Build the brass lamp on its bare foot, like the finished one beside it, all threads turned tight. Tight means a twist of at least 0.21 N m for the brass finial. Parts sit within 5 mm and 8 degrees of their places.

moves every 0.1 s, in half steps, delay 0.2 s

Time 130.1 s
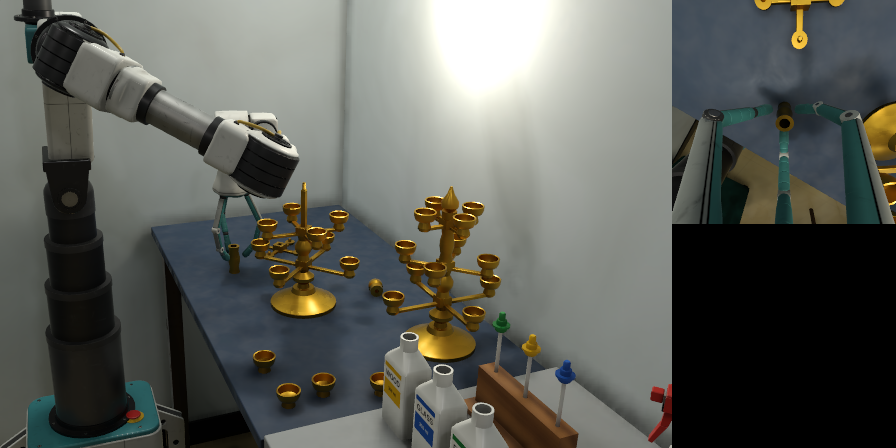C521 R444673643500600499552500415037t500475699i521512699m479512700e470594559

Ri497498499m505497498
Rt500507498i491495497m510494496
Rt500503500i498499500m499500500
Rt500503499i496498499m504498499
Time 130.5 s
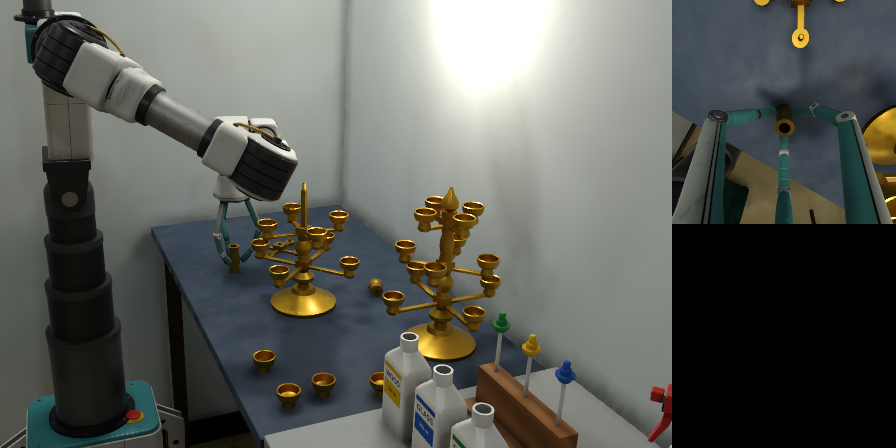C521 R445675643500600500552500415027t500480699i517510699m483510699e470595559

Rt500507498i490494497m511494497
R498494501t500509497i487492495m515492495
R498478501
R498458501t500509497
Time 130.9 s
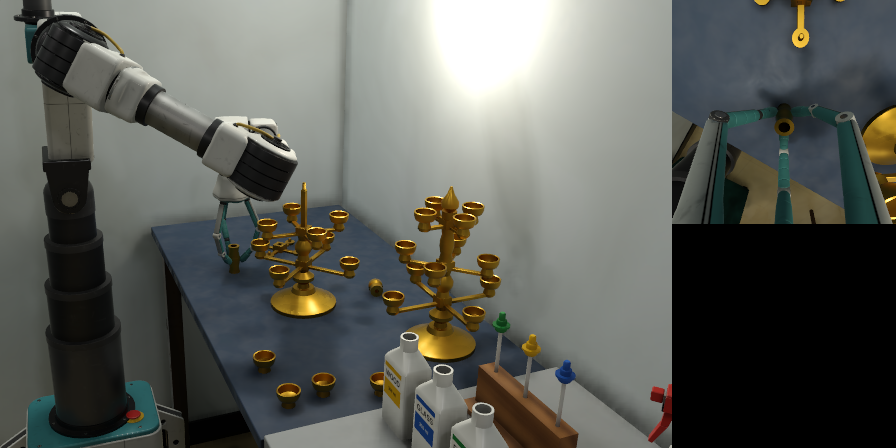C521 R445675643500600500552500415022t500482699i515509699m485508699e470595559

R498438501i487492495
R498430501t500510497i486492495
R498446501i485491494m515492494
R496468501
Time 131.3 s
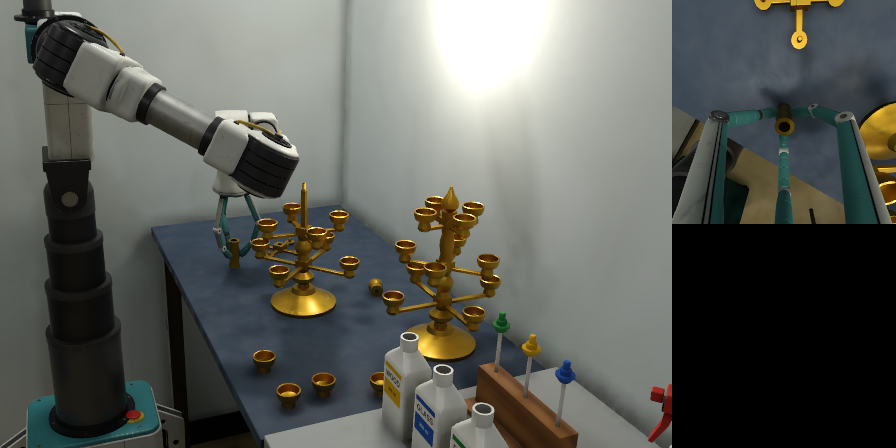C521 R445670643500600500552500415021t500483698i515509698m486508698e471593559

R498484501500500500500
Rt500511497
hold
hold
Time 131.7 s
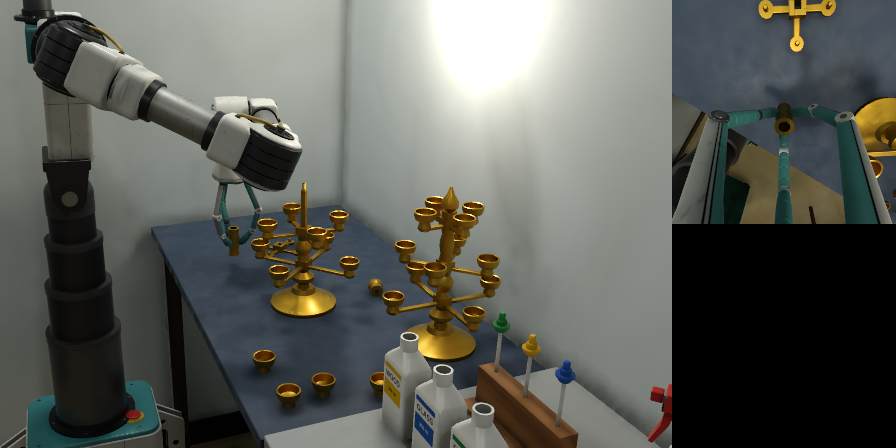C521 R445664643500600500552500415021t500483698i515509698m486508698e472590559

R502470496
R508438490
R518402481
R529378471
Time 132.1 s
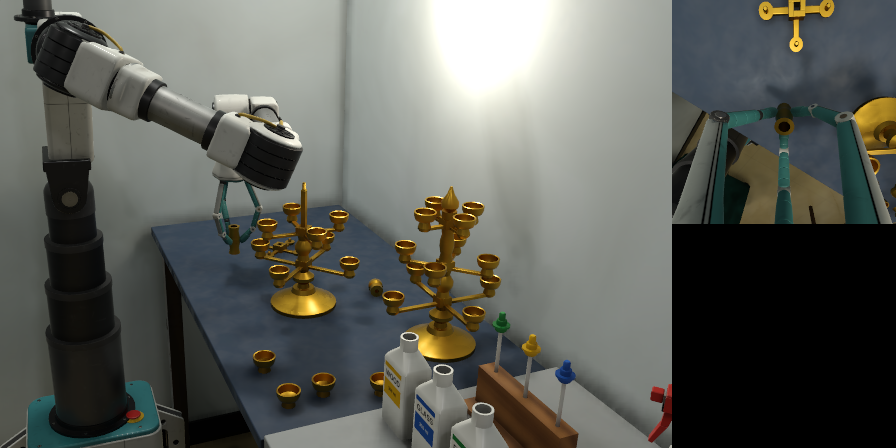C521 R445662643500600500552500415021t500483698i515509698m486508698e472590559

R541364461
R549362454
R558366446
R563370440
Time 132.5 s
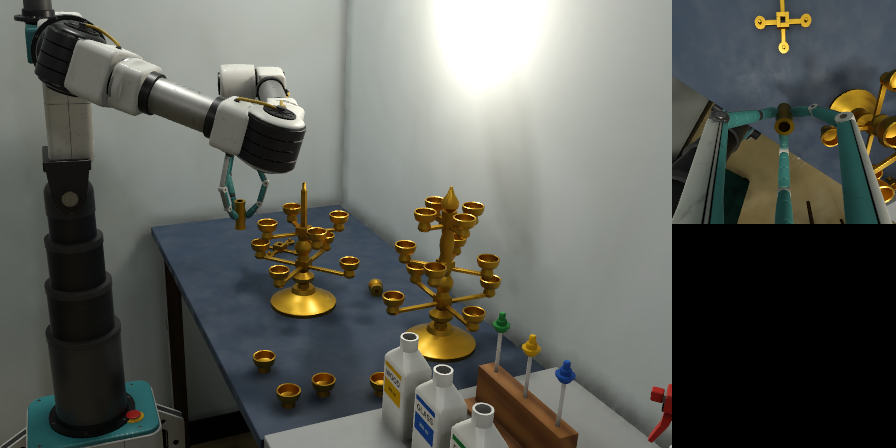C521 R450644638500600500552500415021t500483698i515509698m486508698e474581554

R571378432
R579386427500502500500e475432418
R586398420e468440411
R590408415e463448414
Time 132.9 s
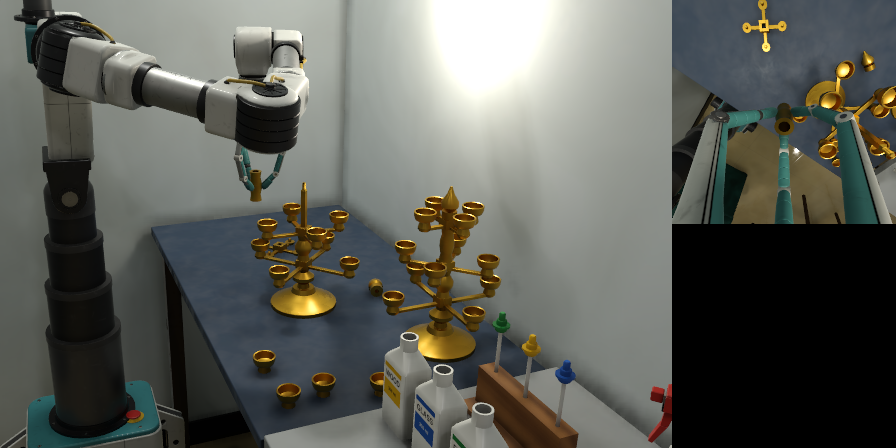C521 R461624628500600500552500415021t500483698i515509698m486508698e473569544

R595422412
R595434412
R585454421
R567470437
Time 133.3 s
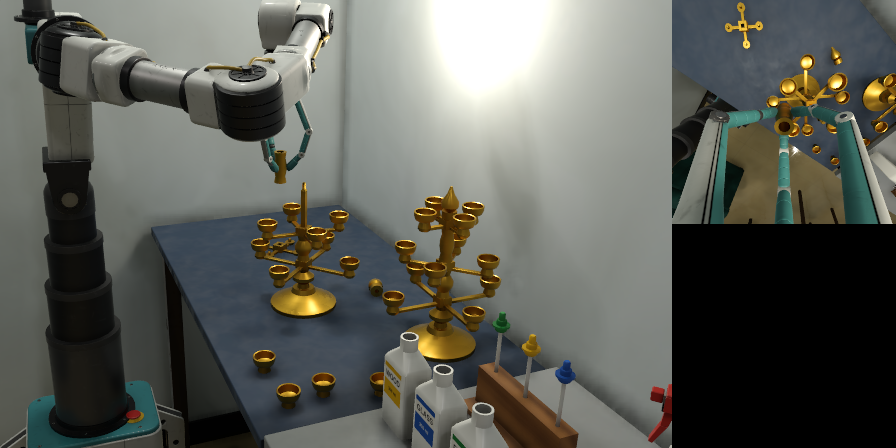C521 R476610615499600501551501414021t500483698i515509698m486508698e468561531

R541484461
hold
R506494494
hold
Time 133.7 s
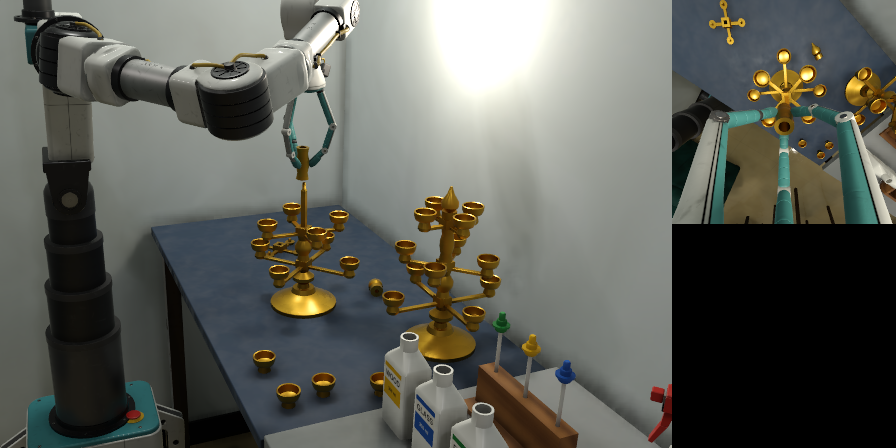C521 R486606605499600501551501414021t500483698i515509698m486508698e464558523

hold
hold
R496510501
R496524501
R496538501
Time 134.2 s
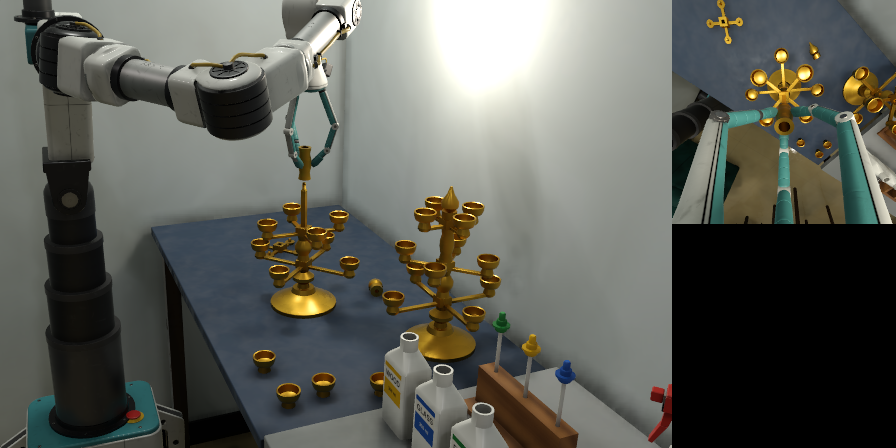C521 R487605604500600500551500414021t500483698i515509698m486508698e463558523

R496544501
R496554501
R497562502t500510497i485490494m516493494
R496580501
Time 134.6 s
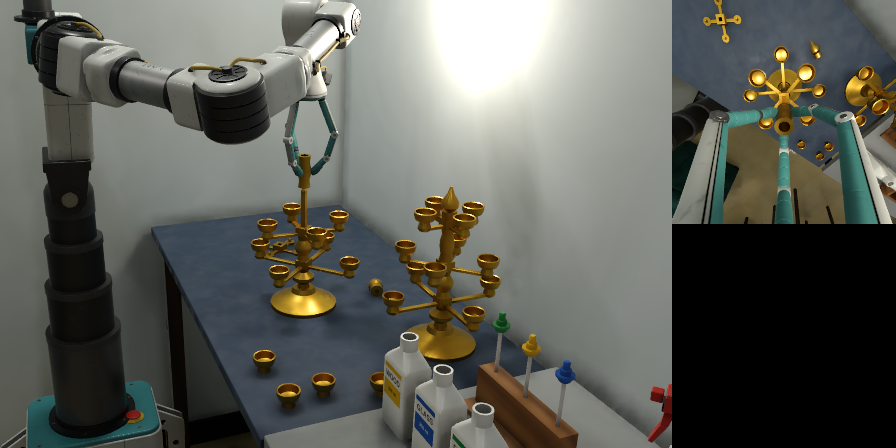C521 R487611604500600500551500414021t500483698i515509698m486508698e463560522

R498590501
R497584502
R497566502t500507498i488493496m511494496
R497538502t500502499i496498499m504498499
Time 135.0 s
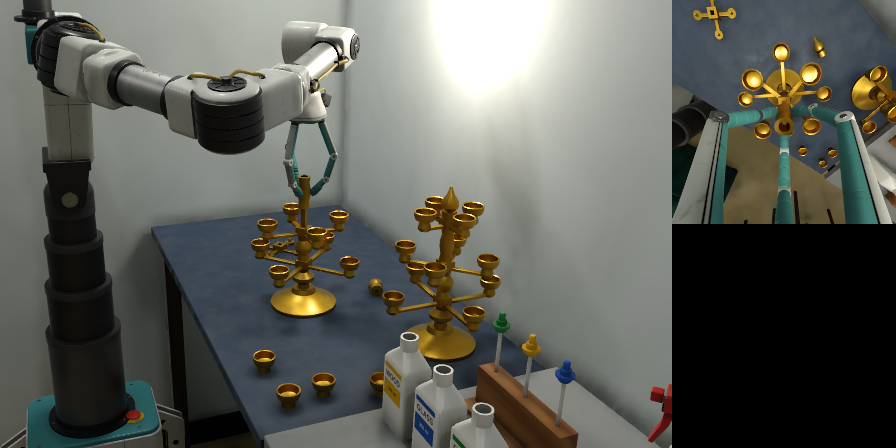C521 R487622604500600500551500414021t500483698i516509698m487508698e461564521

Rt500499500i501500500m499500500
Rt500499500i501500500m499501500
Rt500498500i501501500m499501500
Rt500498500i502501500m498501500
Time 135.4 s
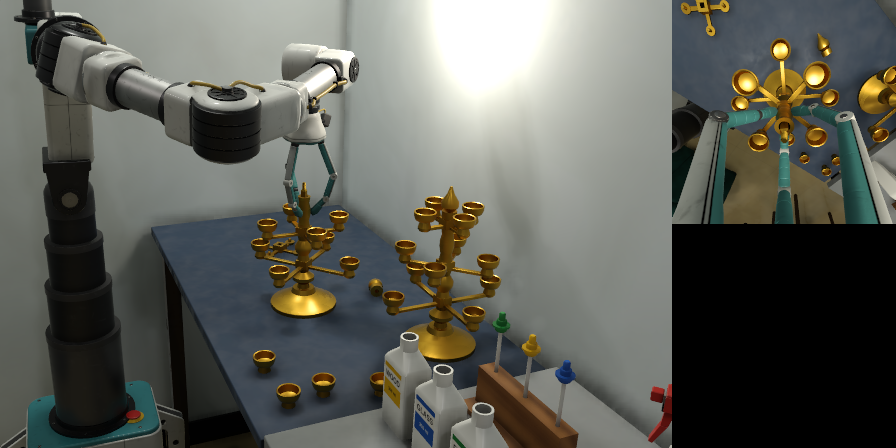C521 R486631604500600500551500414023t500482698i517509699m486509699e460567520

Rt500494500i505503500m494503500
Ri505503500m493504500
Rt500495501
Rm497501501
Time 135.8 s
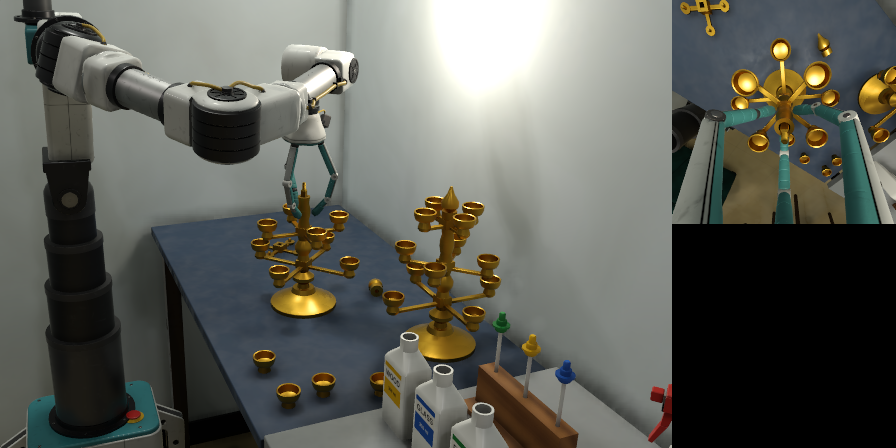C521 R486631604500600500551500414034t500476699i521512699m481512699e460567520

Ri501501501
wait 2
R498464501
R498430501t500499500m499500500e503474501
R497390502e508460505
